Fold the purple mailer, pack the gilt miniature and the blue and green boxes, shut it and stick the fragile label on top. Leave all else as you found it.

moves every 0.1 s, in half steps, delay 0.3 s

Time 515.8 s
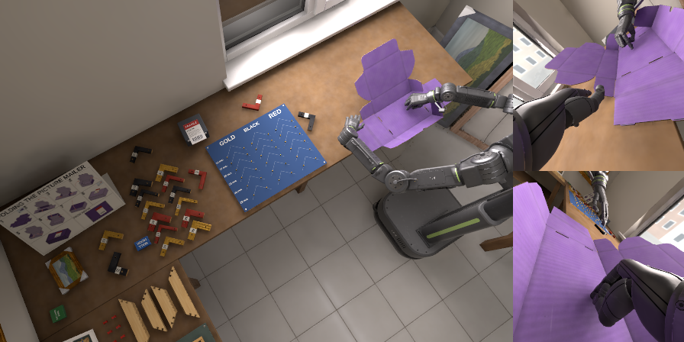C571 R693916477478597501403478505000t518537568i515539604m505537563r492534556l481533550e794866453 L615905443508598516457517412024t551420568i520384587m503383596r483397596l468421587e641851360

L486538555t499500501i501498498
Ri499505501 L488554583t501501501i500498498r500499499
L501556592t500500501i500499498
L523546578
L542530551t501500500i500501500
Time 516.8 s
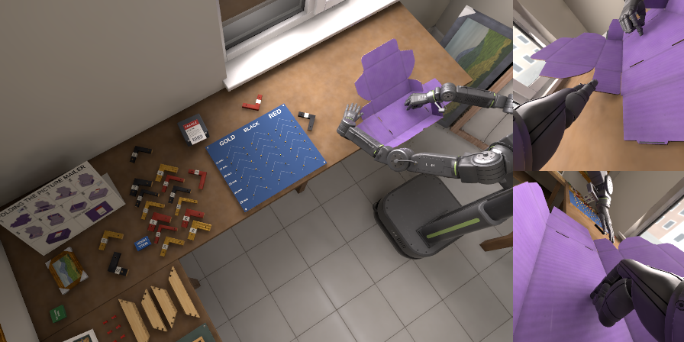C571 R693916477478597501403478505000t518537568i515539604m505537563r492534556l481533550e794866453 L618916459508599515456517412026t548413563i522380581m504371586r485378582l467397571e647851382

L569508439498510501500i508502504
L573502453t501500500i504503504
Ri499505501 L578498464500502500500i504503503
L584496476499496498500t499500500i503503503
Ri499504501 L586496491501488497500i504501501e510504447
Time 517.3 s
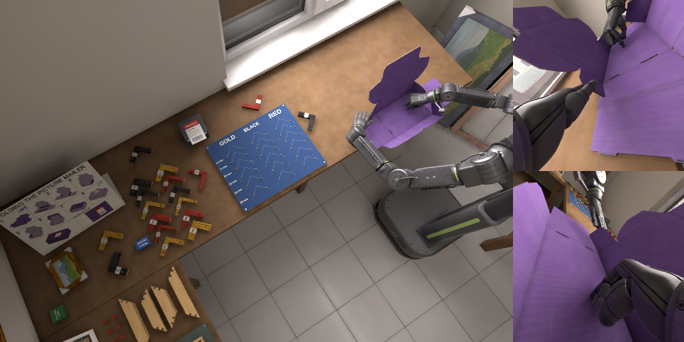C571 R693916477478597501403478505000t518537568i514540605m505537563r492534556l481533550e794866453 L629916448508598516454517413026t547413563i521378580m504371586r485378582l467397571e648857361

Ri498508502 L587496501499480498500t499500500e514506458
Ri499505502 L585498511500474500500i502499499
Ri498509502 L582500519500468500500
Ri499504501 L577502528502464499500i499499498m501501501
L565504536502460499500i498499499
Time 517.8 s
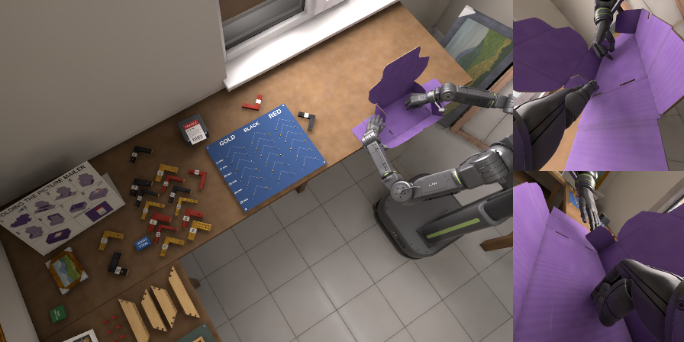C571 R693916477478598501403478505000t518537568i514540604m505537563r492534556l481533550e794866453 L645916444507599515458517411024t546413563i524381583m504371586r485378582l467397571e650859349

Ri499505501 L552506544502460499500i498499499
L537510547502462499500m501499498
L526512547500468500500i499500500m501499498
L518512543501472502500
Ri499506502 L512514541501476502500
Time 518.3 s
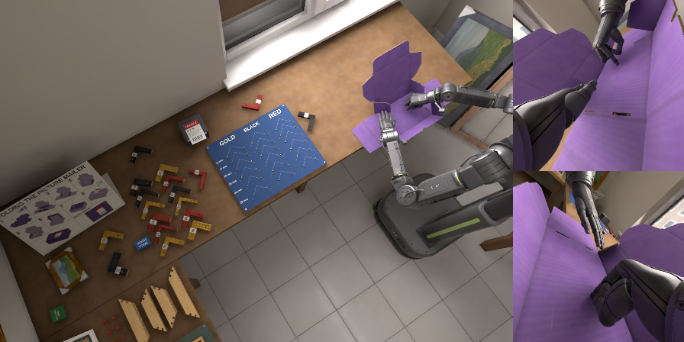C571 R693916477478598501403478505000t518537568i515539604m505537563r492534556l481533550e794866453 L660917449503599517482517403025t546413563i523380581m503372587r485378582l467397571e659866347

L508512532501482502500m500499499
L505508520
Ri499505501
Lm499500501
Ri499504501 L496496486500504500500
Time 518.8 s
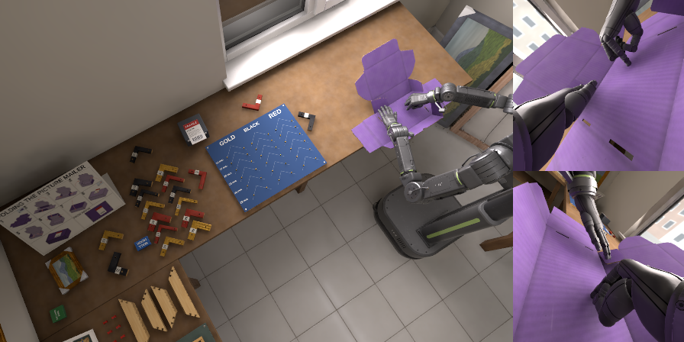C571 R693916477478597501403478505000t518537568i514540605m505537563r492534556l481533550e794866453 L664919458500598518501518402025t546413563i522380582m505371585r485378582l467397571e670873354

Ri498508502 L494486459500516500500m499500500
Ri499504501 L488476433500524500500
Ri498508502 L481470416499530498500
Ri499503501 L474462411497530499500
L469452411497528499500m500497496
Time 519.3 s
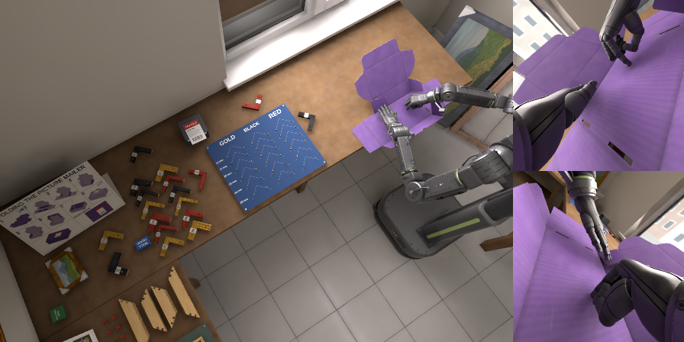C571 R693916477478597501403478505000t518537568i514541604m505537563r492534556l481533550e794866453 L664919457500598518501518402025t546413563i522380582m504371585r485378582l467397571e670872353

L466438408499520498500m500497496
L466422403499512498500
L474426417
Ri499507503 L486450447
Ri499503501 L495476476
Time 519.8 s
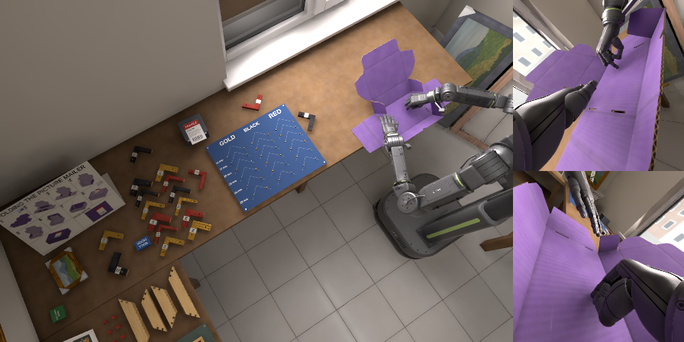C571 R693916477478597501403478505000t518537568i514541604m505537563r492534556l481533550e794866453 L659910439502598517482518403024t546413563i522380582m503373588r485378582l467397571e655860336

hold
hold
Ri500502501
Ri499506502
Ri499502501
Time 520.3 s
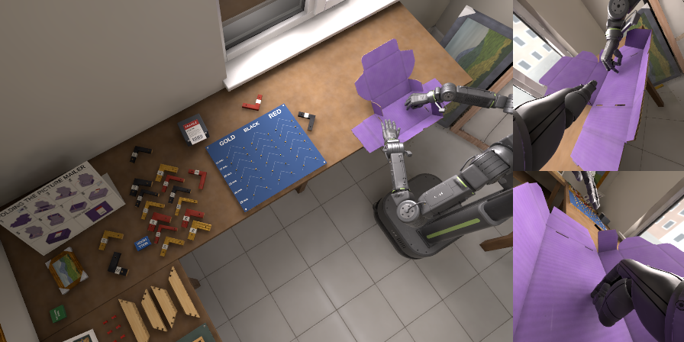C571 R693916477478597501403478505000t518537568i514541604m505537563r492534556l481533550e794866453 L655901428503598517480518404024t546413563i522380582m503373588r485378582l467397571e648849326

Ri499505501 L501500502
Ri499504501
hold
Ri500501500
Ri500500501
Ri500499500
Ri500498500 L501500502
L504500494
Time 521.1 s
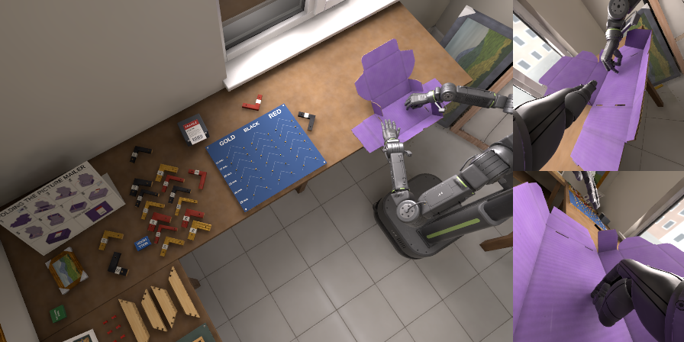C571 R693916477478597501403478505000t518537568i514541604m505537563r492534556l481533550e794866453 L655901428504598517480517404024t546413563i522380582m503373588r485378582l467397571e648849326

Ri500498499 L519498460498496501500e513486461
L539494418496492502500e524468423
L558494387496488500500e540456397
Ri501497499 L566500377496488500500e558454389
L566518381496486500500e575462396
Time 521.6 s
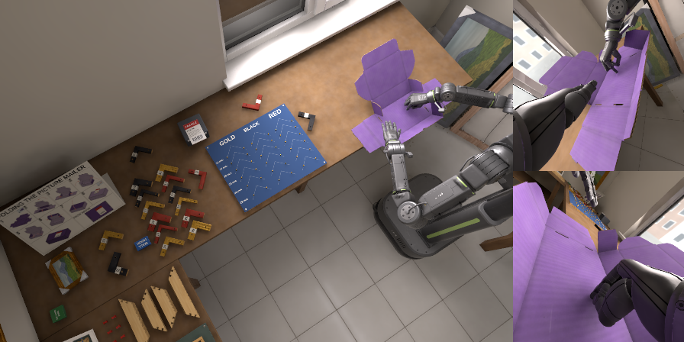C571 R693916477478597501403478505000t518537568i515539604m505537563r492534556l481533550e794866453 L657900425503599517481517403024t546413563i522380581m503372588r485378582l467397571e649849324

L555542395496486500500e584476415
Ri500496498 L531570428496488500500
L504586465496492502500m500498498
L477570508498500501500
Ri501495498 L460540541498508501500
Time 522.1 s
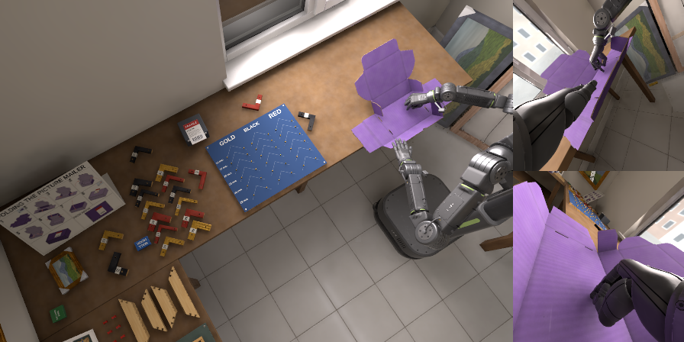C571 R693916477478597501403478506000t518537568i515539604m505537563r492534556l481533550e794866453 L668904402502599515490515402024t546413563i522380582m503372587r485378582l467397571e661841304

L449516561498514501500m500499499
Ri501494498 L444504570498522501500
Ri501493497 L445508576494528501500i497502503m501501501e404488593
L444510579490536502500i497505506m503502503e417494601
Ri501495497 L450510581486540502500m504504505
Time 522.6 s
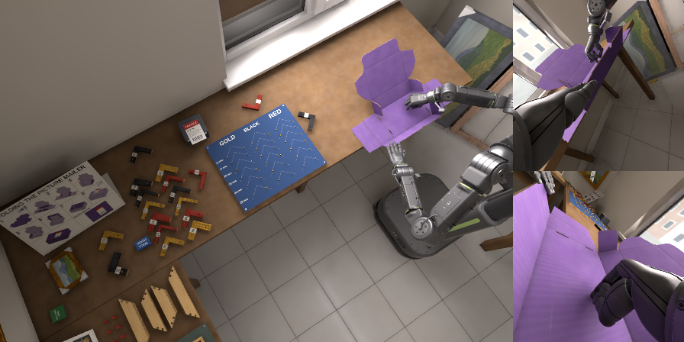C571 R693916477478597502403478506000t518537568i515540604m505537563r492534556l481533550e793865453 L663913405502599517487517402029t546413563i525375576m502368582r485378582l467397571e658843308

Ri501494497 L459508583484542503500i498507511m506505506
Ri501494497 L475508589483544506500i495510514m508506508
Ri501494498 L488510592483546506500i494510514m508507509
L504514584484550508500m507510513
Ri502492496 L517514574487552506500i493511515m506509511
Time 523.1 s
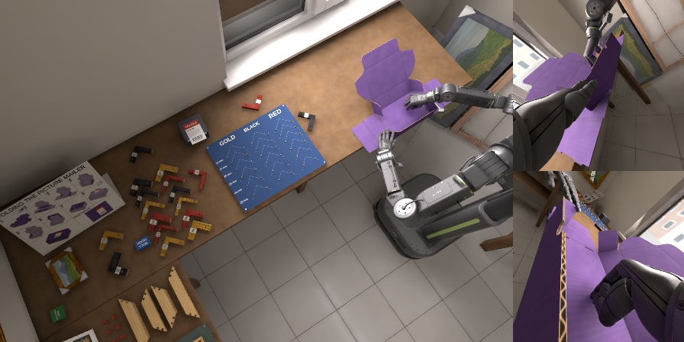C571 R692916477478597502403478506000t518537568i515538604m505537563r492534556l481533550e793866453 L652913421505599516463517408032t546413563i528373571m498365576r484376579l467397571e643842326

Ri501493497 L533516557490552507500i494514518m500502503
Ri500494497 L545518541490550507500i494515520m498499499
Ri499495497 L556524520492550506500i496517521m497498498
Ri500497498 L561528507492548506500i498519523
L559532494492542506500i501520523
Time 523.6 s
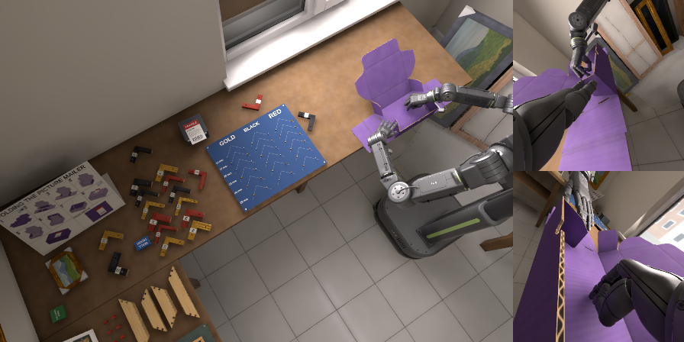C571 R692916477478597501403478506000t518537568i516536603m505537563r492534556l481533550e793866453 L655914436508599510434513426029t546413563i522370568m506373587r485378582l467397571e643852345

L550532488493532508500i502522525
L536526488493522510500t505501499i505522523
Ri499504502 Li502508507
Lt500499500i503501502
L500500500499500503500i504498499
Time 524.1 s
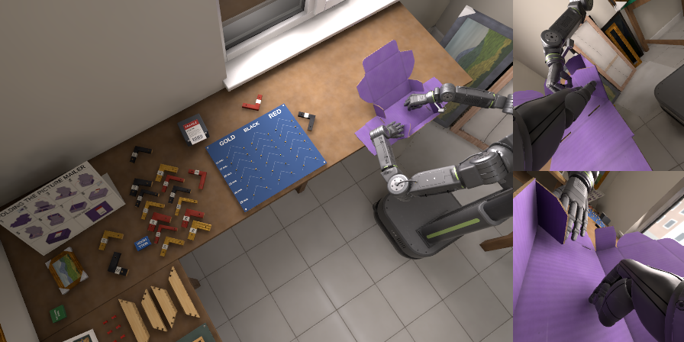C571 R692917477478598501403478506000t518537568i517530599m505537563r492534556l481533550e793866453 L665918437509599506416511448020t545413563i517390590m503371585r485378582l467397571e646856354

Ri499504503 L480492509500492500500t501500500i504496497
L460482519501484497500i504497497
L443472524503476496500i503495496
Ri499504502 L433466522506470493500t501501500i502494495
L430458511507466492500i500494495
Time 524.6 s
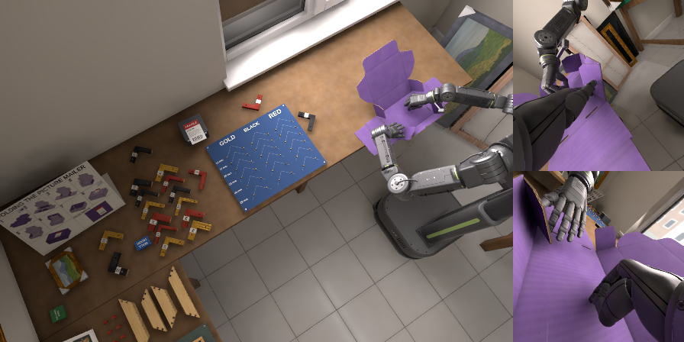C571 R692917477479598501402479506000t518537568i517530599m505537563r492534556l481533550e793866453 L664918437508600505415509448019t547412562i522391592m503371585r485378582l467397571e646856355

Ri499505502 L430446497510466489500t499500500i499494494
Ri498506503 L432430481512466488500t499500500i498495495
L439422469514472487500
Ri498506504 L459440473511480490500
L479466483
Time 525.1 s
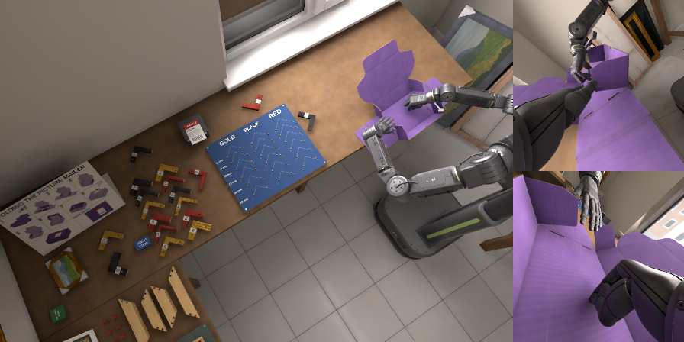C571 R692917477479598501402479506000t518537568i517530599m505537563r492534556l481533550e793866453 L650910439512599511429517432024t547413562i523382584m503371585r485378582l467397571e643853353

Ri498507503 L493486494
Ri499504502 Lt500499500
Ri499506502
Ri498508504
Ri498509504 L506508480502492499500
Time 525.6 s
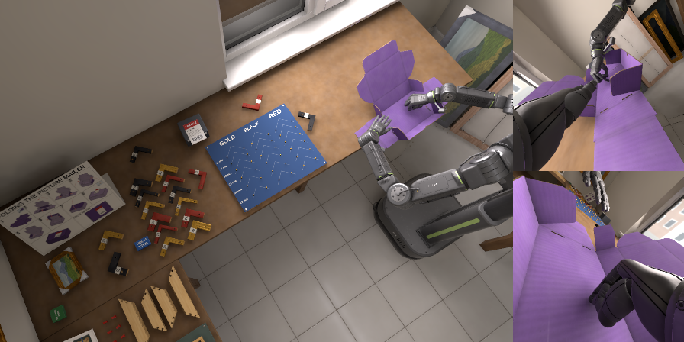C571 R693917476479598501402479506000t518537568i516530600m505537563r492534556l481533550e793866453 L644900436515597519438524426025t546413562i522380582m503371585r485378582l467397571e641848344

L516524440504478498500
Ri498510504 L523540403507464497500t501500500
L528548381509456496500e526454366
L531550373509452496500
Ri498509505 L533550372509452496500t498499500
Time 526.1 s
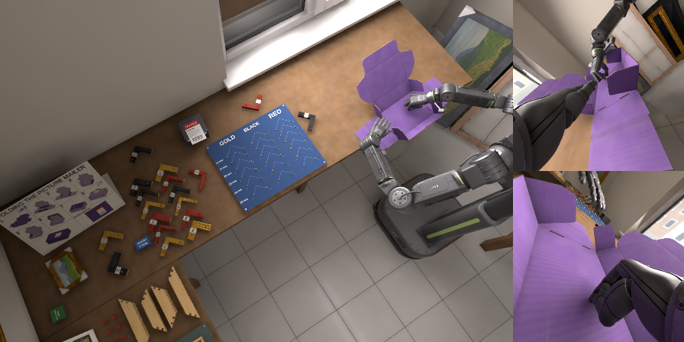C571 R693917477479598501402479506000t518537568i516530599m505537563r492534556l481533550e793866453 L645903431515597521443526422024t546412562i522380582m503371585r485378582l467397571e641847339

L532554375509452496500t497499501
Ri498508505 L529558374507452497500
Ri498507504 L525576387505456497500
L522600415502464499500t501501500
L515606456500474500500t501500500
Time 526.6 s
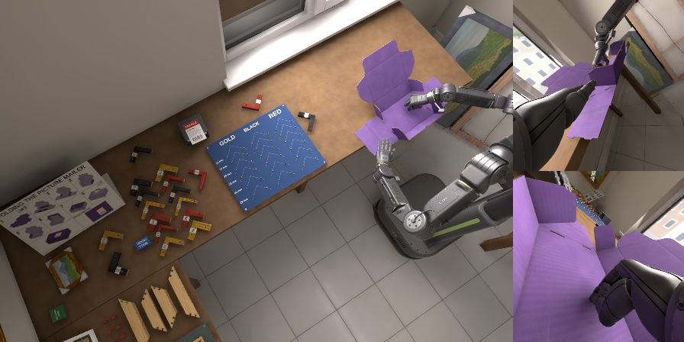C571 R693917476479598501402479506000t518537568i516531600m505537563r492534556l481533550e793866453 L650913406510594532472534410024t546412562i522380582m503371585r485378582l467397571e650840313

L503592501498482501500t502500500e556568529
L488560536498488501500e504546542
L473524557496490502500e465520543
L473484555496494500500t501500500
Ri498508504 L481444540494500501500t499500500
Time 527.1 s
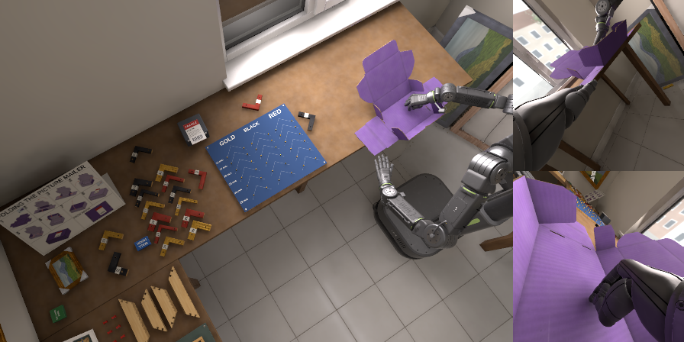C571 R693917476479598501402478506000t518537568i516531600m505537563r492534556l481533550e793866453 L653930394503593536492536407025t547413563i522380582m503371585r485378582l467397571e674853305

L495416531494506501500t501500500m500501501
L503402530494514501500t498499500
Ri498509504 L508402540494522501500t496498500
L511406552494528501500t497499500i500499499m500498499
Ri498509504 L514414562494534501500i500499498
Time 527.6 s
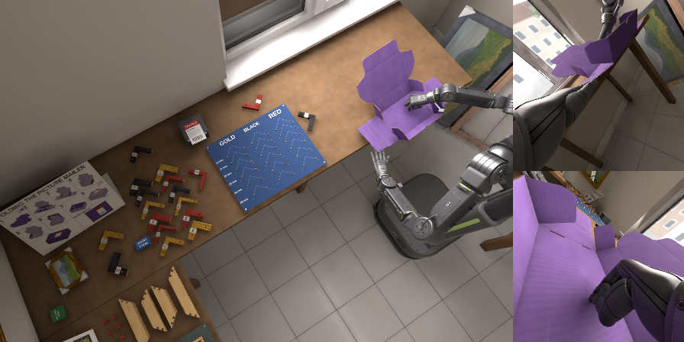C571 R693917476479598501402479506000t518537568i516531600m505537563r492534556l481533550e793866453 L649924403502595532493532406024t548413562i522380582m504373587r486378582l467397571e662849309

Ri498510504 L515422570496538500500t501501500e428444567
L521434578497540499500t502501500i501498497m500500499e454484563
L527448587499538498500i501496496m500499498e477522559
Ri498509505 L536464591501532497500
L542480595504526498500t501500500i501497497m500499498
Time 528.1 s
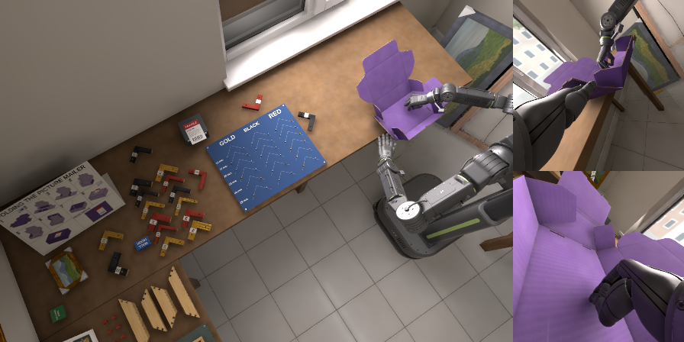C571 R693917477479598501402479506000t518537568i516531599m505537563r492534556l481533550e793866453 L651906414508596528473529408023t545412562i522382584m504371586r485378582l467397571e640830319

L550494594505518497500
Ri498508504 L556508591505510497500
L548512575505504497500
L533510547
Li500501501
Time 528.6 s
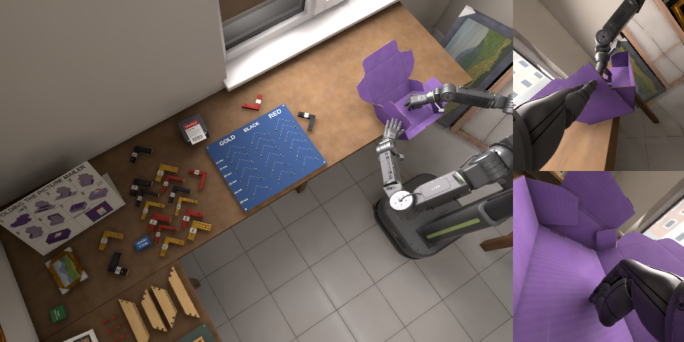C571 R693917476479598501402479506000t518537568i516531600m505537563r492534556l481533550e794866453 L659901432515595527456531416025t547413562i523378580m504373588r485378582l467397571e638838332

hold
Ri498509504 L492500484501496502500i500501501m500497496
L474498444500488500500m501497495
L460498409502480499500m501497495
L455502384504474498500i500501501m501497495
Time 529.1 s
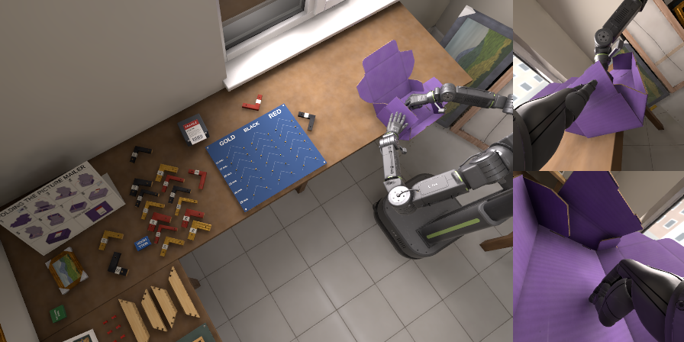C571 R693917477479598501402479506000t518537568i516531600m505537563r492534556l481533550e793866453 L664902439516594529455533417024t547413562i523379581m503374589r485378582l467397571e640846339

Ri498508504 L465514377504470498500i500501501m500499499
L478530378506468499500
Ri498507504 L501538378504470500500
L526534375503474501500m500499498
L540506402497490504500
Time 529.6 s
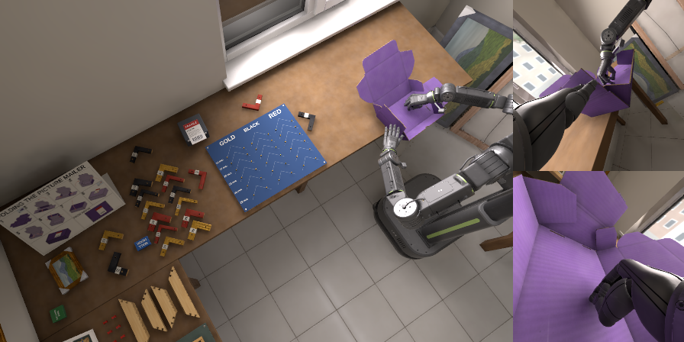C571 R693917477479598501402479506000t518537568i516531599m505537563r492534556l481533550e793866453 L657903420513593534469536412024t547413562i522380582m504372588r485378582l467397571e640835324

Ri498506504 L547472449491510504500m500499499
L544452495487524506500m500500499
L533454520488526503500m500499499
Ri499505502 L526462528490524502500m500499498
Ri499505502 L522468527492520502500
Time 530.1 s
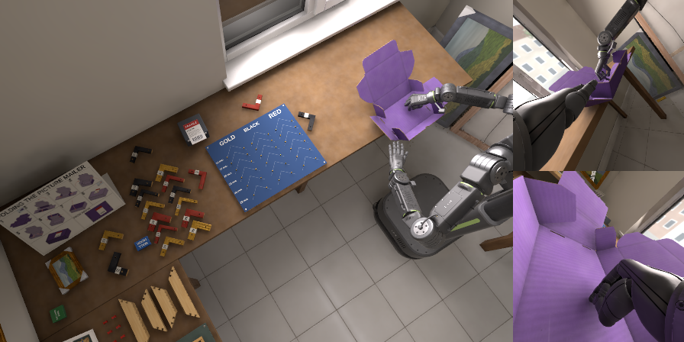C571 R693917476479598501403478506000t518537568i516531600m505537563r492534556l481533550e793866453 L662904401509593535476536410024t547413562i522380582m504373588r485378582l467397571e652832305

Ri499506503 L519468526495520503500
Ri498509504e498502496 L514470529495518503500m500501500e463466548
L513474533495518504500m500498497e476488538
L511480543496516506500m500497496
Ri498510504 L512482550497516508500
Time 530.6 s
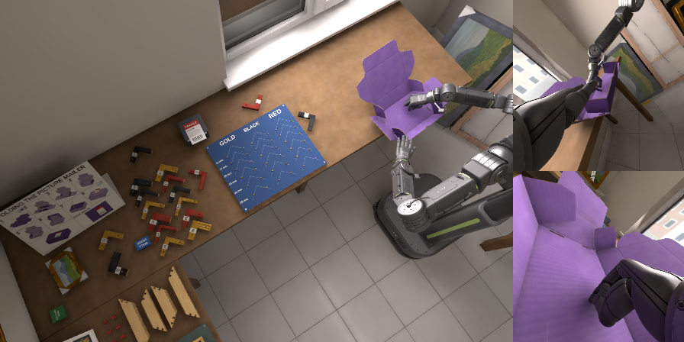C571 R693917477479598501402479506000t518537568i516530600m505537563r492534556l481533550e793866453 L668897406512595528461530413023t547413562i522380582m504374589r485378582l467397571e636817318

L512482554498516510500
L516482572497522512500
L522480598499530516500
Ri498509505 L525476619498536519500
L526474627500538520500
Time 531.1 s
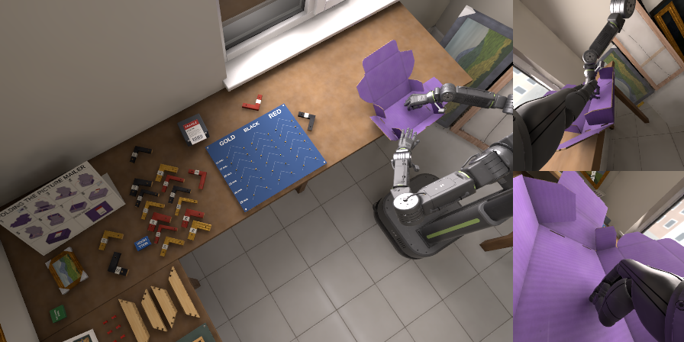C571 R693917477479598501402479506000t518537568i516531599m505537563r492534556l481533550e793866453 L670893415510596524449526418023t547413562i522380582m504374589r485378582l467397571e633819324

Ri498508504 L521478601500530515500
Ri498507504
hold
L503498507501502502500
Ri498507504
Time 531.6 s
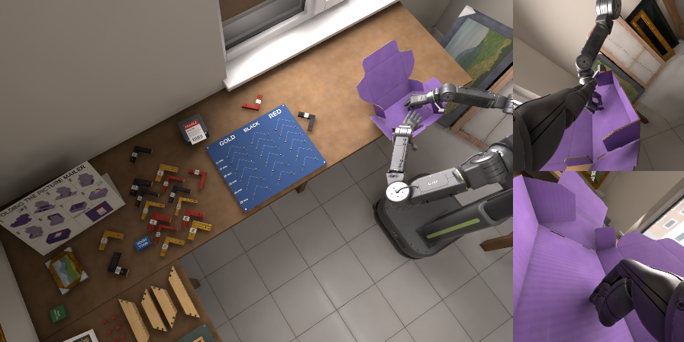C571 R693917477479598501402479506000t518537568i516531599m505537563r492534556l481533550e793866453 L674889436504598522429518432023t547413562i522380582m504374589r485378582l467397571e635839341

hold
Ri498508504 Lt501501500
Lt513512507i499506507m500501500r500501501
Lt519535522i497516515m500509506r501507507l501502502
Ri498509504 Lt505559535i496524519m499522513r503518514l503504505
Lt471574536i496523515m499531513r503523516l506509510
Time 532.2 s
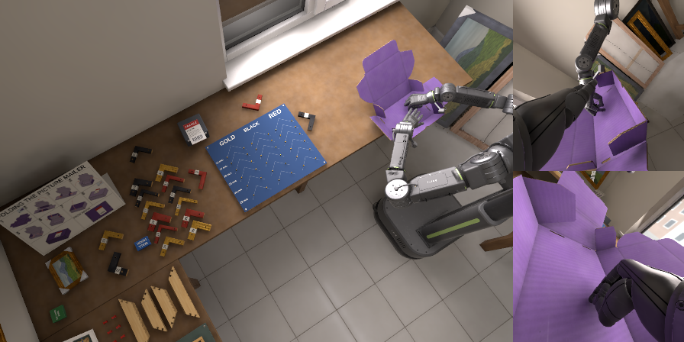C571 R693917477479598501402479506000t518537568i516530600m505537563r492534556l481533550e793866453 L675888438504598522428518433023t547413562i522380582m504374589r485378582l467397571e636841344

Ri498510504 Lt454565521i498516509m500523508l508514513
Lt461537507r501513506l506510509
Lt480520498m500506500r501509503l503505504
Lt490509498m500503500l501502501
L502508499501504502500t494497500i500508502m500506500r501507501l501504502
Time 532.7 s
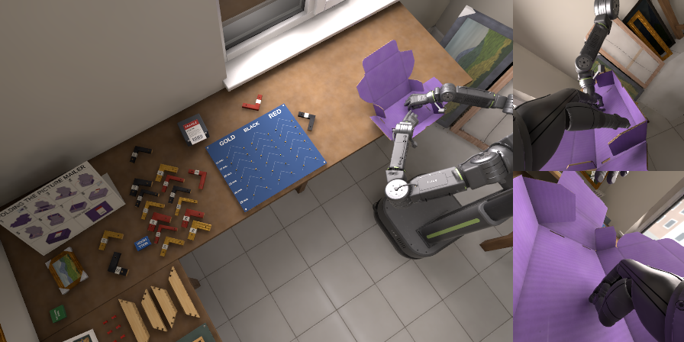C571 R693917477479598501402479506000t518537568i516531600m505537563r492534556l481533550e793866453 L675888438504598522428518433072t537491606i518408603m503405605r488401599l473406581e636841344

L499530494501512502500t496489500i500514501m500510500r500511500l501507504
Ri498508504 L498546490501518502500t498486501i500515501m500512500r500513500l501508504
L498550492501520502500t499489500i500511500m500512500r500512500
Ri498507504 L498546496501518502500t500489500i500511500m500512500r500513500l501507503
L502542499500516500500t500489500i500511500m500512500r500512500l500510502
